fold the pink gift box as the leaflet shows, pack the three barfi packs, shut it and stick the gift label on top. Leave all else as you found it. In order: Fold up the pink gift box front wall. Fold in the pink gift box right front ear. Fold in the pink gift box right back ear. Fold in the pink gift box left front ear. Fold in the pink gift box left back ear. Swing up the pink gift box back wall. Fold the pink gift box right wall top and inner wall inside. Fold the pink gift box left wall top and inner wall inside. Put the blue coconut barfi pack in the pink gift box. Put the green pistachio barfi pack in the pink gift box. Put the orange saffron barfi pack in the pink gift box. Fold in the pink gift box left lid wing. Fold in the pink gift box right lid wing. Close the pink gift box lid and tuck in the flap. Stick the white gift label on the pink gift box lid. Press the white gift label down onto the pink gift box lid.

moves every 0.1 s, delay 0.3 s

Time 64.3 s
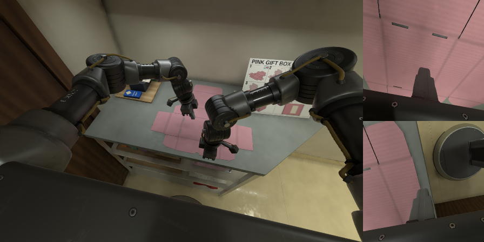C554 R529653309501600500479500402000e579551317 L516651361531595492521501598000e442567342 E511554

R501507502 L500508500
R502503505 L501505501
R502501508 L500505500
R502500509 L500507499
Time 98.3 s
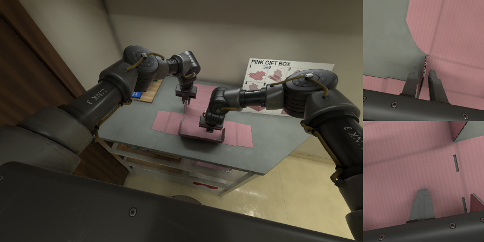C554 R537661353506595531598500481000e582562318 L506651393503599515598500481020e467559339 E511554

L500502503500500500495
hold
L500502503500500500495
L501503502
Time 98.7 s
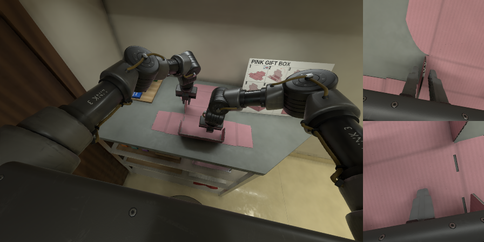C554 R537661353506595531598500481000e582562318 L506651393503599515598500481020e468559339 E511554

L501503502499500500497
hold
L500502503499500500497
hold
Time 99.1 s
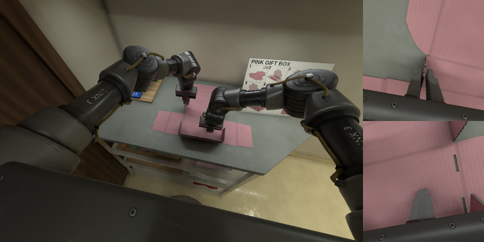C554 R537661353506595531598500481000e582562318 L506651393503599516598500481005e467559339 E511554

hold
hold
L499499499502500501500
L498492491506500500505
L496487483508500499500e461477512
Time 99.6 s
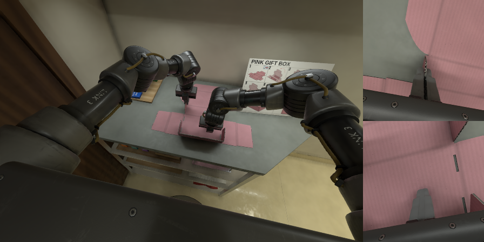C554 R537661353506595531598500481000e582562318 L506651393503599515598500481002e467559339 E511554

L494487477508500498500e463478509
L494490474508500498500
L496493474508501498505
L498498474508501498500
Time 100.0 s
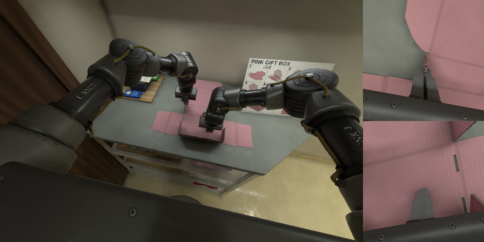C554 R536661352506595530598500481000e582562317 L506649389504597524598501481003e458554342 E511554

L498503473508501498500
L497509472506502499500
L497515473502502499500
L498519478
